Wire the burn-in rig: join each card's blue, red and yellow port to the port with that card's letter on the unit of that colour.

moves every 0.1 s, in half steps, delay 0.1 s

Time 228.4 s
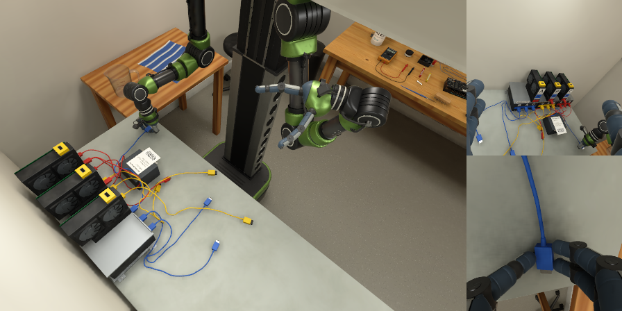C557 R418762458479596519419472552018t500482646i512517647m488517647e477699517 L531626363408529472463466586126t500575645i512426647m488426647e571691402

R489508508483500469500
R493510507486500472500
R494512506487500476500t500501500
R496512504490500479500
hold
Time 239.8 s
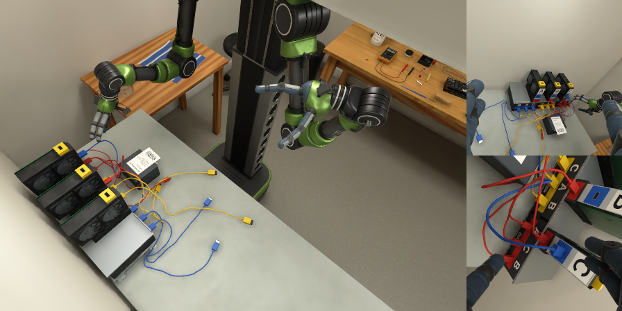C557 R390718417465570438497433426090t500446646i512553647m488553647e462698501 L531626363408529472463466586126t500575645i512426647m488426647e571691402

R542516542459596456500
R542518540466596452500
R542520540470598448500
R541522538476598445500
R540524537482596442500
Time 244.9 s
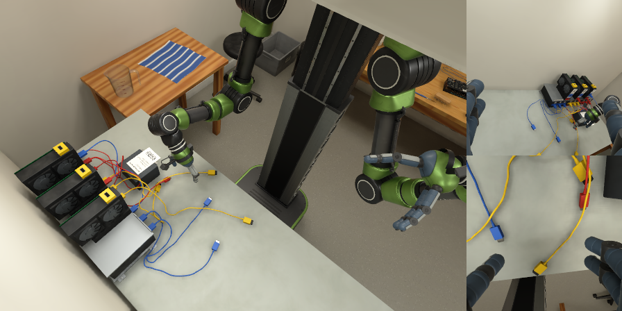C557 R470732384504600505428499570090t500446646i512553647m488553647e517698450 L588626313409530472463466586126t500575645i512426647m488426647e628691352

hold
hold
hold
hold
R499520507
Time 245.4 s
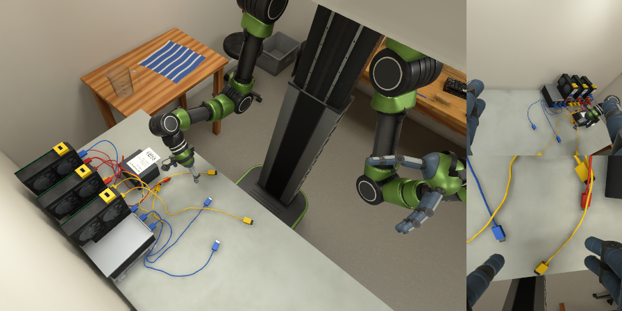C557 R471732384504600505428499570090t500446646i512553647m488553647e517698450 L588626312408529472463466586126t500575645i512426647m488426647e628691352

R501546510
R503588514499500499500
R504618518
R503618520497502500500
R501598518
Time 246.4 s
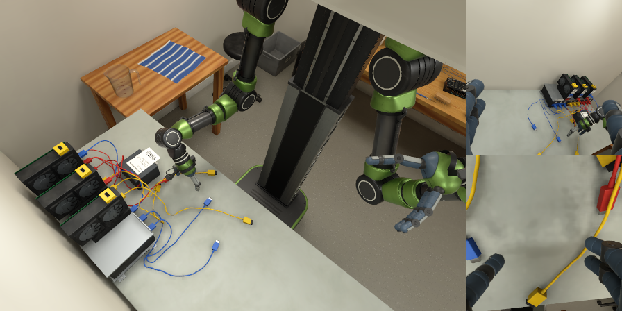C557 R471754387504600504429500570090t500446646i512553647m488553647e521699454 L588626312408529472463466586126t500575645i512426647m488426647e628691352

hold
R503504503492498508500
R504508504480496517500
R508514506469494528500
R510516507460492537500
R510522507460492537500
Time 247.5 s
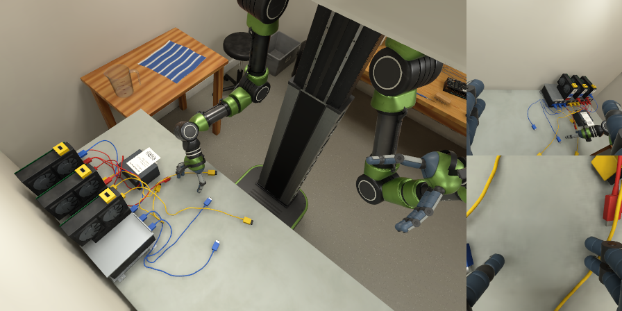C557 R472760388480595477425500566090t500446646i512553647m488553647e536699467 L588626313408529472463466586126t500575645i512426647m488426647e628691352

R472504528
R466500534
R465500535
R463500537
R465500533
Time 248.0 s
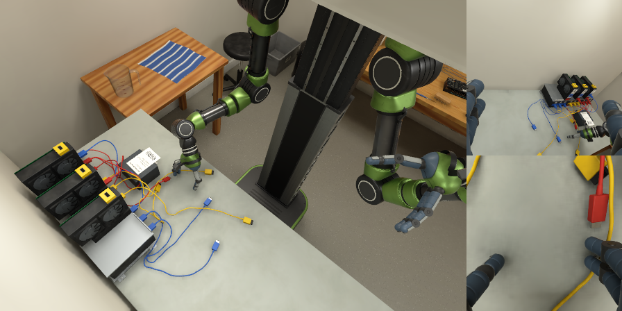C557 R466762393479595476425501566090t500446646i512553647m488553647e535699466 L588626312408529472463466586126t500575645i512426647m488426647e628691352

R472500528
R480498520
hold
hold
hold
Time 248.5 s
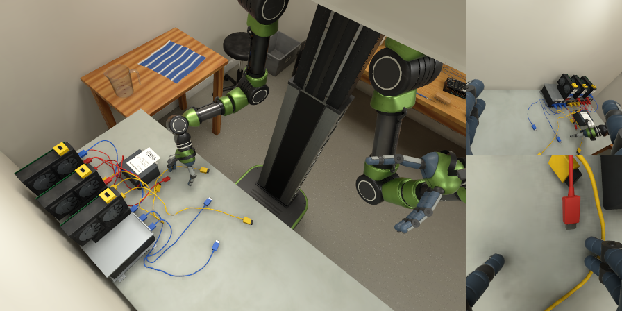C557 R462762397480595476425501566090t500446646i512553647m488553647e535699464 L588626312408529472463466586126t500575645i512426647m488426647e628691352

hold
R496500496499502501500
R490500490496502504500
R484500482494504506500
R480500477493504507500
R477500475493504507500
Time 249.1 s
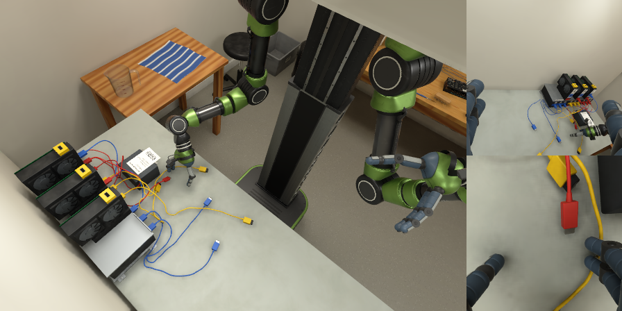C557 R460762395477594475426500567090t500446646i512553647m488553647e534699464 L588626312408529472463466586126t500575645i512426647m488426647e628691352

R477500475493502507500
R477498475494502506500
R479496476494502506500
R479496476494502506500
R482498479496502504500
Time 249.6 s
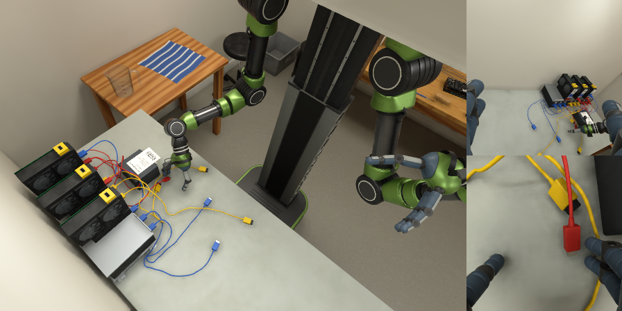C557 R456762390473592472427500568090t500446646i512553647m488553647e531699463 L588626312408529472463466586126t500575645i512426647m488426647e628691352

R486498486497502503500
R490498490
hold
hold
hold
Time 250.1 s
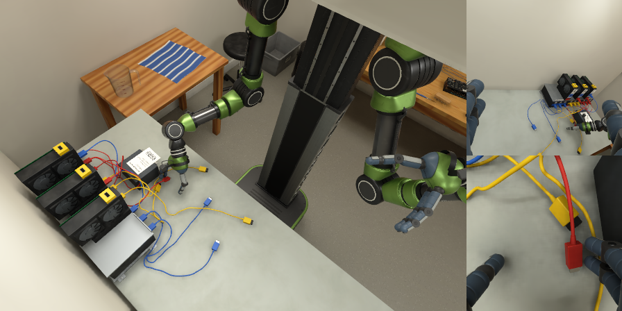C557 R453762387471591470428500569090t500446646i512553647m488553647e529699461 L588626312408529472463466586126t500575645i512426647m488426647e628691352

Rt500504500i500497500m500498500
Rt500512500i500489500m500490500
hold
Rt500512500i500489500m500489500
Rt500512500i500489500m500489500
Rt500511500i500488500m500489500
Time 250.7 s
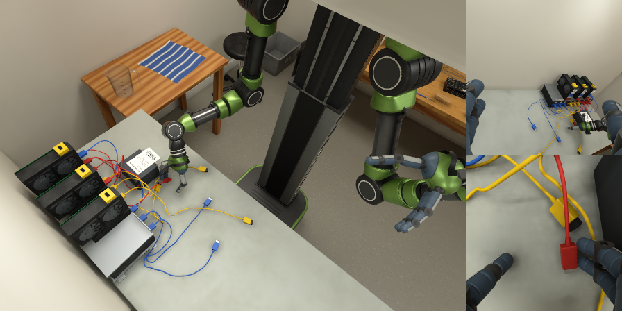C557 R453762387471591470428500569068t500458646i512543647m488544647e529699461 L588626312408529472463466586126t500575645i512426647m488426647e628691352

Rt500505500i500495500m500490500
Rt500503500i500494500m500495500
Rt500504499i500497499m500497499
Rt500511497i500492498m500494498
Rt500504499i500497499m500496499
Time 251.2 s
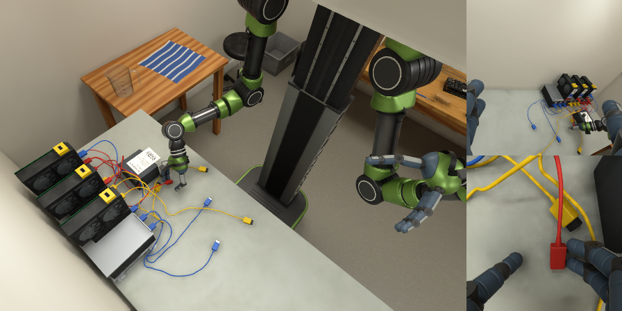C557 R453762387471591470428500569045t500469645i512531647m488531647e529699461 L588626312408529472463466586126t500575645i512426647m488426647e628691352

Rt500513497i500489498m500488498
Rt500503502i500495501m500495501
Rt500509502i500490501m500490501
Rt500508502i500490501m500490501
Rt500504500i500489500m500489500
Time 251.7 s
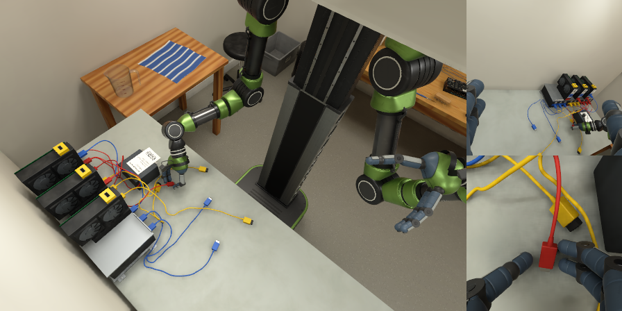C557 R453762387471591470428500569026t500479645i512523646m488522646e529699461 L588626312408529472463466586126t500575645i512426647m488426647e628691352

Rt500505500i500495500m500495500
Rt500507497i500495498m500496498
Rt500521490i500487494m500488494
Rt500530482i500477488m500478489
R500498503t500530482i500474488m500476488
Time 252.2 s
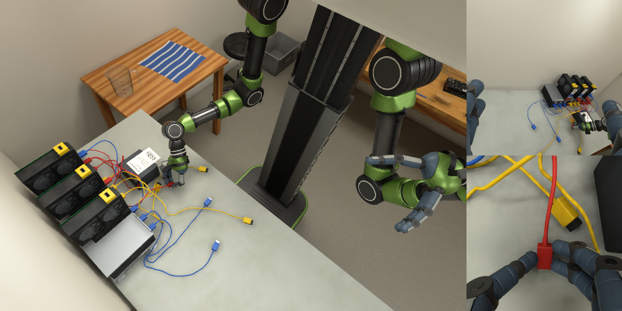C557 R453762387471591470428500569012t500486645i512517647m488514646e529699461 L588626312408529472463466586126t500575645i512426647m488426647e628691352

R500492503t500530482i500473487m500474487
R500482503m500473486
R500472503i500472486
R500462503
R501458501
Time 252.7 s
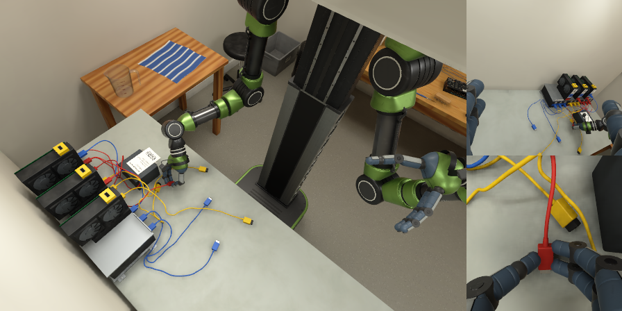C557 R453760387471591470428500569010t500488643i512516646m488514646e529699461 L588626312408529472463466586126t500575645i512426647m488426647e628691352

R501460501
R501470501
hold
R500492503
hold
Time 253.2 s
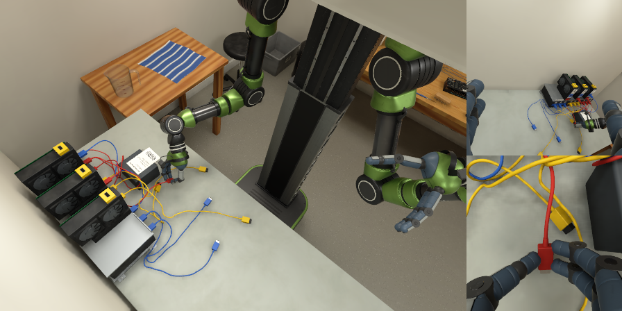C557 R454754387471591470428500569010t500488643i512516646m488514646e530699462 L588626312408529472463466586126t500575645i512426647m488426647e628691352

hold
hold
hold
hold
R501492501500490511500
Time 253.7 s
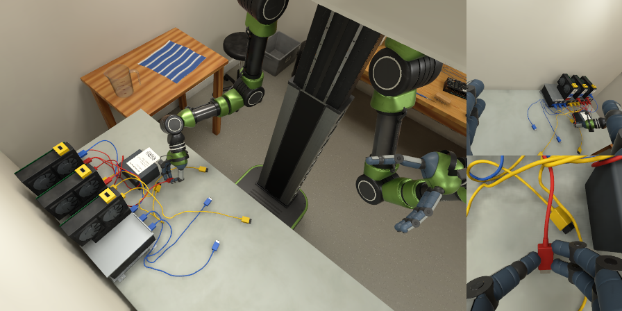C557 R454753387471591470428500569010t500488643i512516646m488514646e530699462 L588626312408529472463466586126t500575645i512426647m488426647e628691352

R501484501501478527500
R501470501504458547500
R501460501507440564500
R500450500511428574500
R497446497514420579500
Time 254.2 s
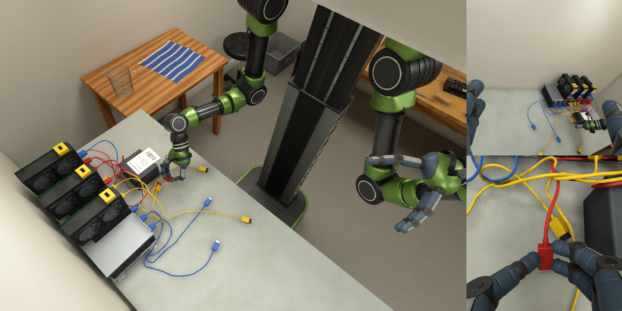C557 R453749387457583465417480552010t500488643i512516646m488514646e534699465 L588626312408529472463466586126t500575645i512426647m488426647e628691352

R494446494518416581500
R490446490521414578500
R483448486525414576500
R476450482528412574500
R470456476532410569500
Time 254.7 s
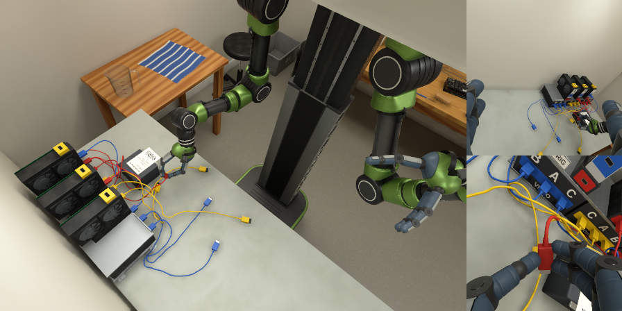C557 R451739384444563446425434501010t500488643i512516646m488514646e537699467 L588626312408529472463466586126t500575645i512426647m488426647e628691352

R466460472537410568500t500529484
R462466467541410564500
R459472465545410559500
R455476463549408555500
R452480460554408551500
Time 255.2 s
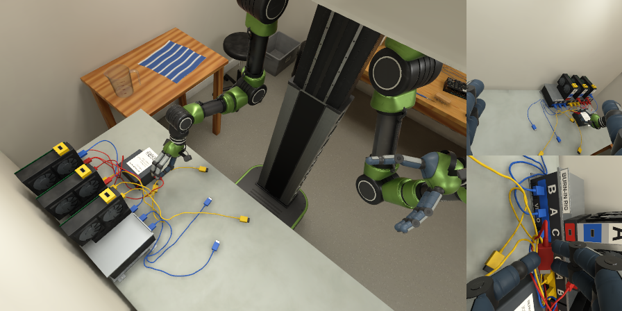C557 R445732379454556431468417454010t500488644i512516646m488514646e531699463 L588626312408529472463466586126t500575645i512426647m488426647e628691352

R452484458559408545500
R452488458564410541500
R451490456568410534500
R452492455572412527500
R452494455576414520500
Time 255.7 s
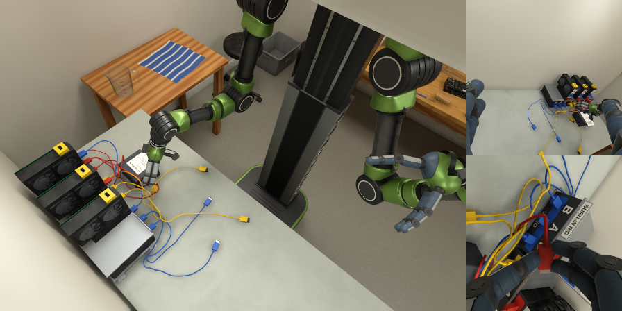C557 R436730370477572434528440425010t500488644i512516646m488514646e517698450 L588626312408529472463466586126t500575645i512426647m488426647e628691352

R455496455581416513500
R458500458579422506500
R462504459576430500500
R470520470559448497500
R479536479540466497500
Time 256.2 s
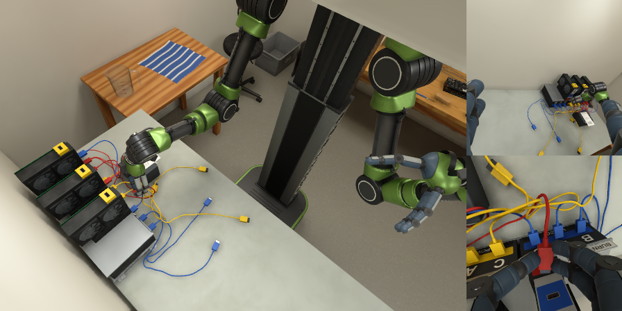C557 R427731362499597475575485435010t500488644i512516646m488514646e497687426 L588626312409529472463466586126t500575645i512426647m488426647e628691352

R487542490
R493538496t500528484i500472485m500472485
R497524500503498500500
hold
hold
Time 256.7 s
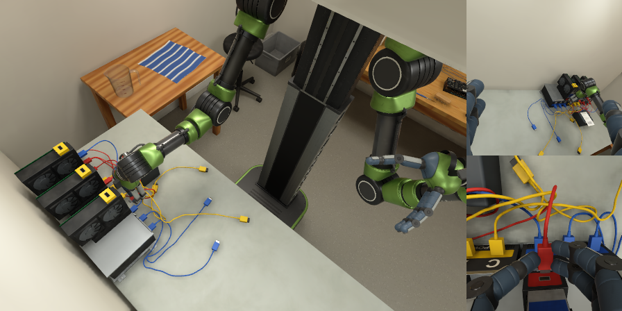C557 R425737360502599488581492442010t500487644i512516646m488514646e495684422 L588626312408529472463466586126t500575645i512426647m488426647e628691352

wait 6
R500498503
hold
hold
R494496497
R489496492497502500500
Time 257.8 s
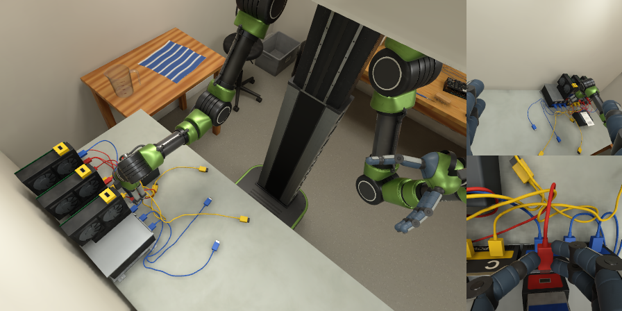C557 R425738359502599488581492442010t500487644i512516646m488514646e495684422 L588626312408529472463466586126t500575645i512426647m488426647e628691352

R486496489
R484498487
R489504492
R493506493
R493506493
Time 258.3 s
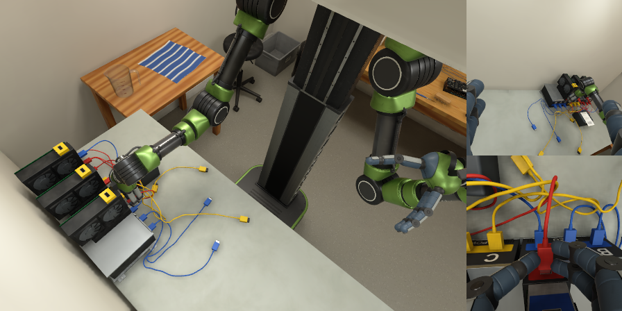C557 R423738357502599487581491442010t500487644i512516646m488514646e493682420 L588626312408529472463466586126t500575645i512426647m488426647e628691352

R489502489499500501500
R480498480497500503500
R473498473
R473498473t500528485i500472485m500472484
R477498480t500531481i500474487m500474487
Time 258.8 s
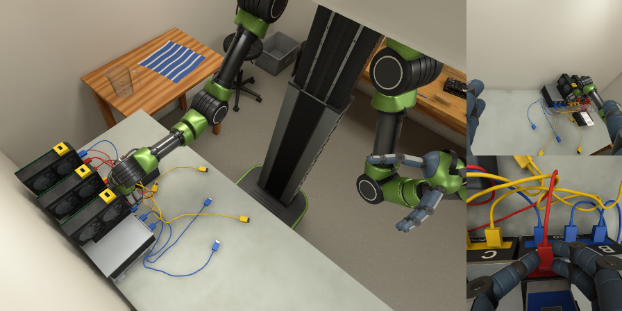C557 R421738355502599488581491442010t500487644i512516646m488514646e490679417 L589626313408529472463466587126t500575645i512426647m488426647e628691352

R492496494
R500496506499502501500
R501498507
hold
hold
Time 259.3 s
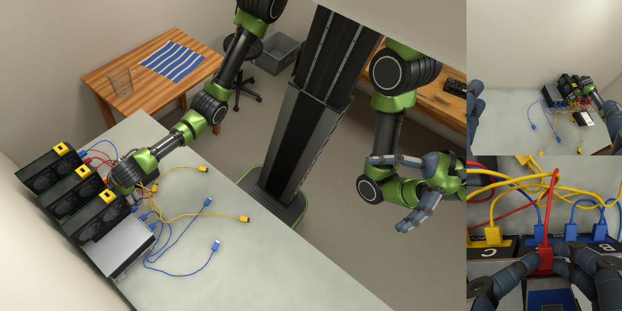C557 R421738355501599487581491442010t500488643i512516646m488514646e491680418 L588626312409529472463466586126t500575645i512426647m488426647e628691352

R501496504
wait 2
Rt500524487i500479491m500480491
Rt500509497i500493498m500493498
Rt500499500i500501500m500501500
Rt500498500i500502500m500502500
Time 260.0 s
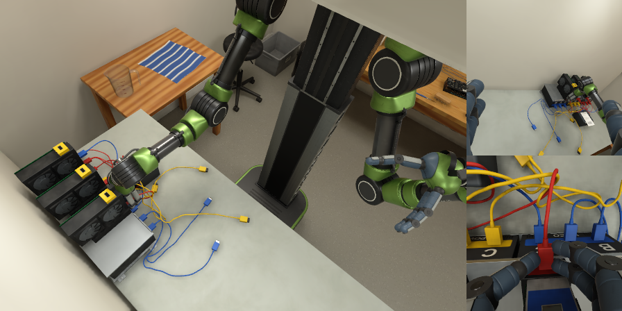C557 R421738355501599487581492442013t500487644i512517647m488515647e492680418 L588626312408529472463466586126t500575645i512426647m488426647e628691352

Rt500497500i500503500m500503500
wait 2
Ri500499499m500501499
hold
R503490506i500499500
R507480510t500498499i500502500m500502500
R524462521497500500500
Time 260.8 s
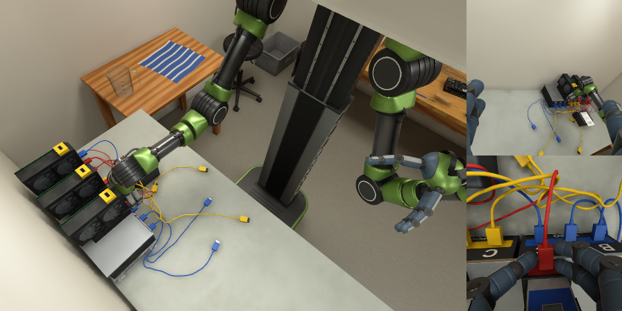C557 R422737356501599487581492441018t500484644i512519646m488518646e492680418 L588626312408529472463466586126t500575645i512426647m488426647e628691352

R545452531492502503500t500497500m500502500
R579450534476508504500t500496502m500502501
R609458530459516507500t500496502i500501501m500502501
R627474517439532504500
R632488504426548497500
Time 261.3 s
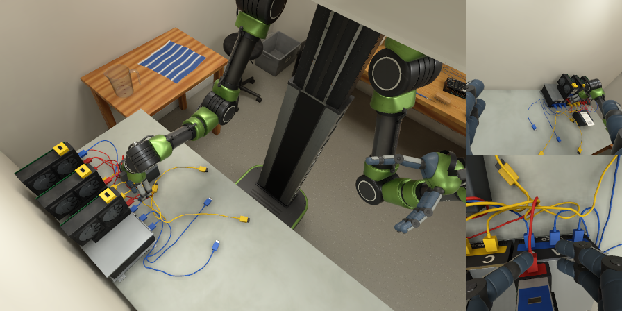C557 R433730360497597474578486439025t500479645i512521646m488521647e500688427 L588626312408529473463466586126t500575645i512426647m488426647e628691352

R624500492421564486500t500499500
R610506480421574475500t500499500
R598512473425580465500
R586516468431582456500
R581518465438586449500
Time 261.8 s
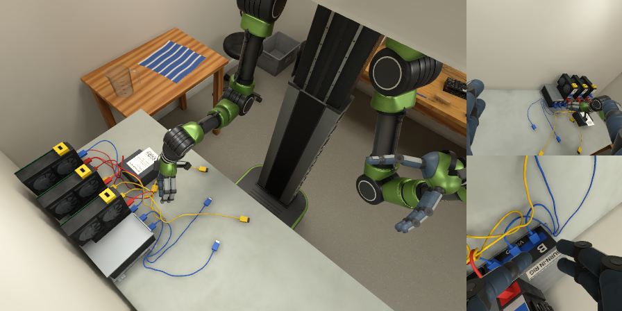C557 R455730356486574435545446429027t500477645i512522647m488521647e518698447 L588626312408529473463466586126t500575645i512426647m488426647e628691352

R576518463443586443500
R572518462451588439500
R569518462458588435500
R568520460466588429500
R565520458472588426500
